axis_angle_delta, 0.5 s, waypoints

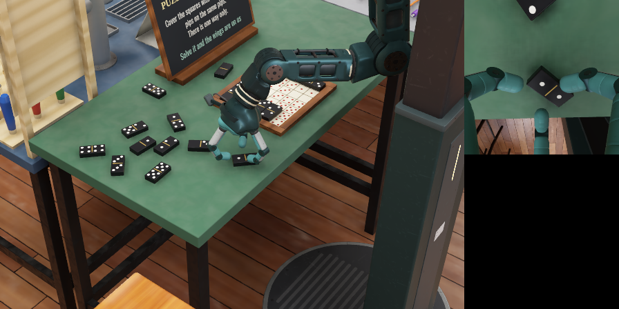R 252 213 22, 0 0 -100, -52 -85 0, 47, tips 0 -32 137, 28 16 136, -27 16 136. Base. Camera -582 1295 1168, 48 -60 -64, -79 -62 0

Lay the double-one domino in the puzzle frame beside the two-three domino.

position: 0.0 0.0 -1.3; rotation: 0.59 -0.78 0.21 0.2; gripper: 4.4; thumb: 0.0 0.2 0.0; index: -0.2 -0.1 0.0; middle: 0.2 -0.1 0.0
base: 0.0 0.0 0.0
